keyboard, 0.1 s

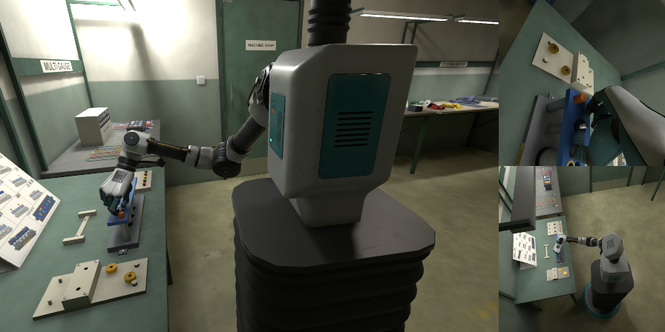R -429 448 710, -25 97 2, -8 0 -100, 10, tips 17 29 107, 18 63 108, 6 44 67, -10 42 60, -21 41 54. Base. Camera 555, 0 38 93, 100 0 0

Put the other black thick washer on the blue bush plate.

> x3
